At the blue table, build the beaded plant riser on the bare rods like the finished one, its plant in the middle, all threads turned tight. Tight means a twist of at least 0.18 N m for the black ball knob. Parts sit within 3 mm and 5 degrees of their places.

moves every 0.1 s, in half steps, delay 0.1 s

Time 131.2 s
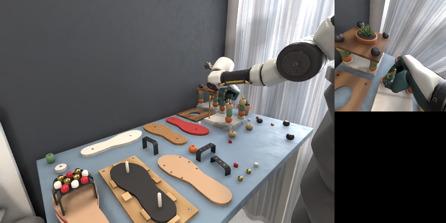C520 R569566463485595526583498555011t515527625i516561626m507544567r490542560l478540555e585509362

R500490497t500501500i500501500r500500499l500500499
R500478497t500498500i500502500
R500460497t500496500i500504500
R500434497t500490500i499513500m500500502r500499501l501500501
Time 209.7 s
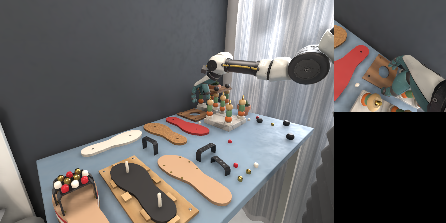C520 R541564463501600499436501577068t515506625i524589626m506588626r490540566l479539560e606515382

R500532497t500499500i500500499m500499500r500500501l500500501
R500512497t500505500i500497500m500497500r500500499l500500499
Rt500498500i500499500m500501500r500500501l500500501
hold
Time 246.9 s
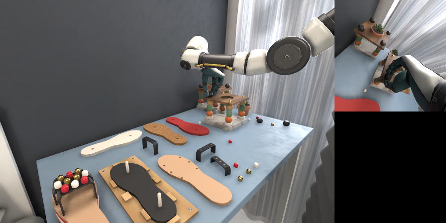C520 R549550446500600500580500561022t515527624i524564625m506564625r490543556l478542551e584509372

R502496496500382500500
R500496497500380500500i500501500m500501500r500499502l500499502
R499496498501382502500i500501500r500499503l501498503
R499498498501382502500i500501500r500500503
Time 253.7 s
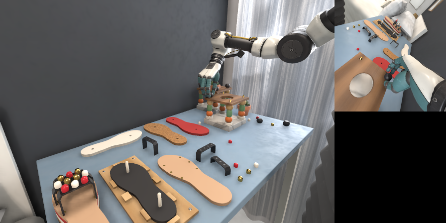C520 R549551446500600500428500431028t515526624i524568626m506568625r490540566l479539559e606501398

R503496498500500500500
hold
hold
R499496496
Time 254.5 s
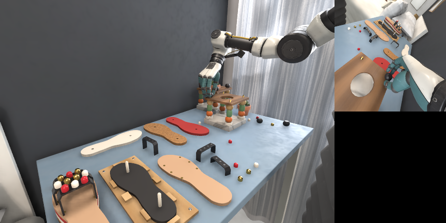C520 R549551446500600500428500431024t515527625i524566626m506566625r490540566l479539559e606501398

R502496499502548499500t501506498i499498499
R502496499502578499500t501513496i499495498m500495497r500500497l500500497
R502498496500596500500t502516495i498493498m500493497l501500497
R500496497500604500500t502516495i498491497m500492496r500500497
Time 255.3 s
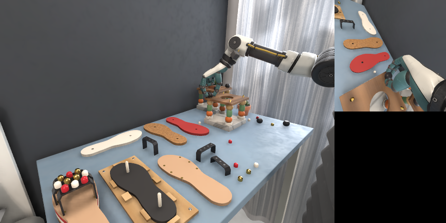C520 R549551446500600500407500537018t515532623i524564625m506565625r490540561l479540555e626518384

R500496500500614500500l500500498
R500496500502618499500
R502498499500620497500t502518494i498490497m501492497r500501498l500501498
R502498499500620497500
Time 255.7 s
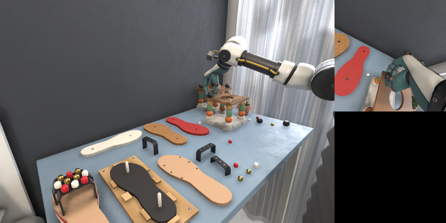C520 R549551446499600499464500593017t515532624i524564625m505564624r490540558l479540553e615525370

R503496500500618497500
R503496500500620497500t501516494m500494497r499501499l500501499
R503496500502618499500t501516495i499491497m500494498
R502496499502616499500r500502499
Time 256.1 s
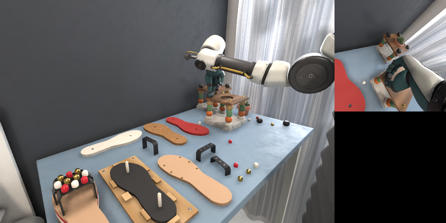C520 R549551446499600499546501589018t515531624i524563625m506563624r490541557l478541551e595519367

R503496498502606499500t502518494
R505494496500564497500
hold
R506496498500504500500
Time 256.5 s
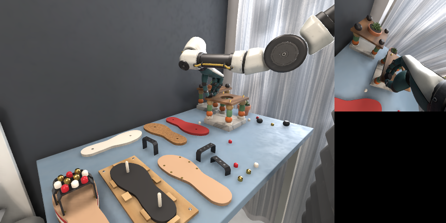C520 R549551446500600500588499548018t515531624i525563625m507563624r490543556l478542551e582506374

hold
Rt502516495i498493498m499495498
R504496499500498500500t501508498i499497499m500498499
R503496498500494500500t499500500i500501500m500501500
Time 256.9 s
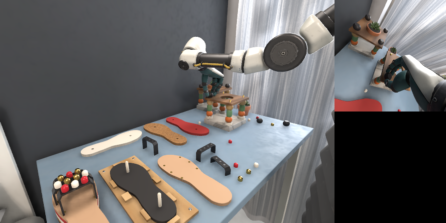C520 R549551446500600500588500547018t515530624i524563625m506563624r490543556l478542551e581506374

R503496498500466500500t500498500i500502500m501503500
R502498499500424503500t500498500i500503500m500504500
R503500498500394503500
R503498498500382500500m500501500
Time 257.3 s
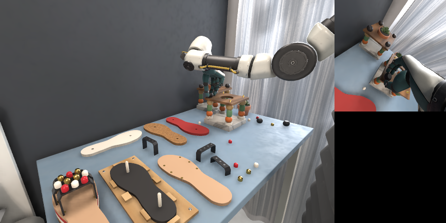C520 R549551446500600500567500574024t515527624i524565625m507566624r490543556l478542551e586511371

R500496497502380499500t499501499
R499496498501380502500
R499496498501378502500
R499496498501380502500t500499500
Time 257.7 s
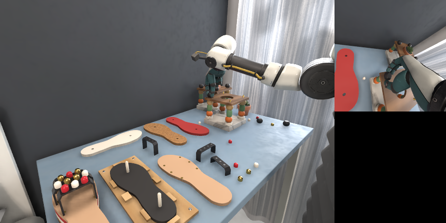C520 R549551446501600499500501600024t515527624i524566625m507567624r490543556l478542551e604523366

R500494497501380502500
R500494497500382503500
R499494496500384503500
R499494496500388503500
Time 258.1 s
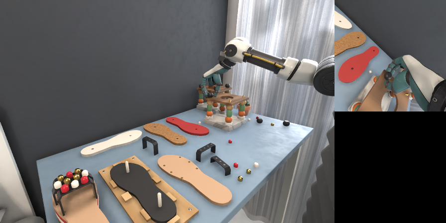C520 R549551446502600500426501567025t515527623i525567625m507567624r490543556l478542551e621523376

R498492497500388503500i500498500
R498492497498390504500
R499494496498390504500
R500494497498396501500
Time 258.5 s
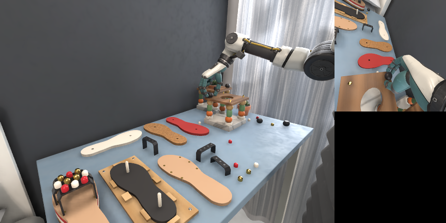C520 R549551446501600500401501486025t515527624i525566625m507567624r490543556l478542551e624514390

R500494497500402500500
R499492496498424501500
R501494494498458501500
R502494496i500500499r500499501l500499501
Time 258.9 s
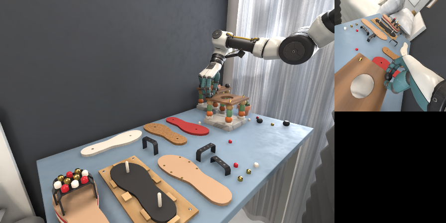C520 R549551446500600500427500432025t515527624i525565625m507567624r490543556l478542551e607502398

Ri500502500m500501500r500497503l501498503
Rt500499501i499502501m500501501r500498506l500498505
Rt500502501i499498501m500497501r500499509l501499508
R498496497501504502500t500503501
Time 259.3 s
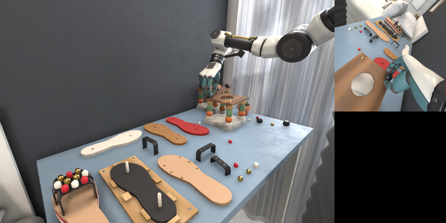C520 R549550446500600500428500430026t515526624i524567625m507567625r491540559l479540554e605500398

R499496496501510502500t501503500i500498500m500498500
R503498498502538499500t502514496i499494498m499495497r499500499l500500499
R503498498502572499500t503523491i498490496m499491495r500500497l500500497
R502498496500594500500t502522492i498490497m499490496
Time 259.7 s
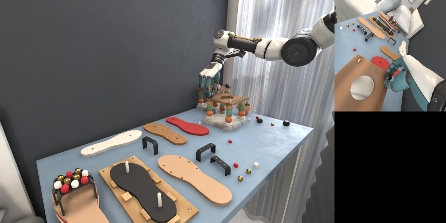C520 R549551446501600500417501445019t515530624i524564625m506565625r490540565l479539559e609503397

R500496497500602500500t502523491i498488496m500488495r500500497l501500497
R500498497500606500500t503526489i498485495m500486494r500500497
R499498498501608502500t503525490i498485495l501501498
R500498497501610502500t503523491i498487495m499487495r500500497l500500498
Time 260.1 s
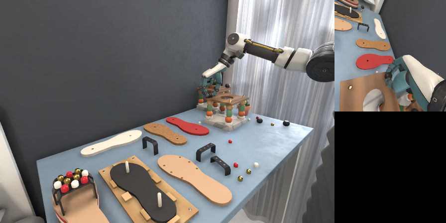C520 R549551446501600500401501514017t515532623i524564625m507565624r490540561l479539556e625515389

R499498498500610500500t503522492i498488496m499488495l500500498
R500498500500612500500t502519493i498490496m499490496r500501497l500500498
R500498500500616497500t502518494i498491497m500491497l500501498
R502498499500618497500t502516494m500492497
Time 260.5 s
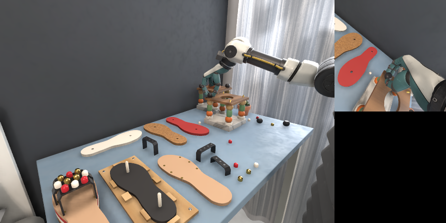C520 R549551446499600499439500580017t515532623i524564625m506564624r491540558l479540553e621524374

R502498499500622497500r499501499l500501499
R503498500500620497500r499501499l500501499
R503498500500618497500t502519494i498489497m500491497
R502498499502620499500t502521493r500501499
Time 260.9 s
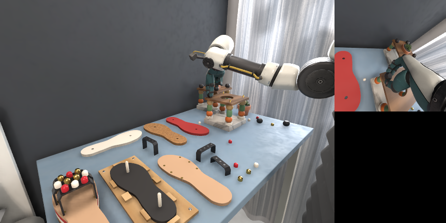C520 R549551446499600499519501598018t515531623i523563625m506564624r490542557l478541552e602522366

R503498498502618499500t502522492
R503498498500614497500t502521493i499491497r500501499
R503496498500578497500t502519493m499493497
R505496496500536500500t502518494i499492497
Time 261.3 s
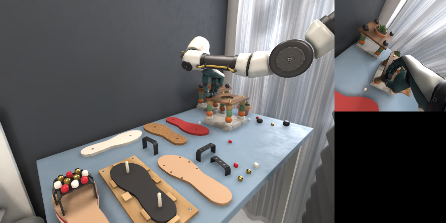C520 R549551446500600500579500561017t515531623i524563625m506563624r490542556l478542551e584509372

Rt502517495i498493498m500494498
hold
hold
R503498498500496500500t501511497i499495499m500497499
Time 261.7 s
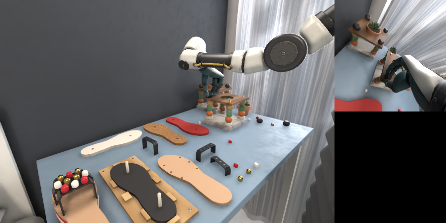C520 R549550446500600500588500547018t515530624i524563625m506563624r490543556l478542551e582506374

R503498498500486500500t500502500i500499500m499500500
R503498498500450500500t500499500i500502500m499502500
R502500499498410501500t499498500i500503500m500503500
R503500498498386501500t499499499
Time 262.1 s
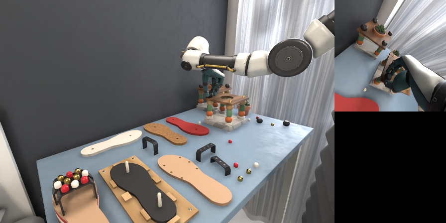C520 R549550446500600500576500565021t516528624i524564625m505564624r490543556l478542551e584509373

R502498499501378502500
R502496499503378500500
R499496498503380500500
R499496498501378502500
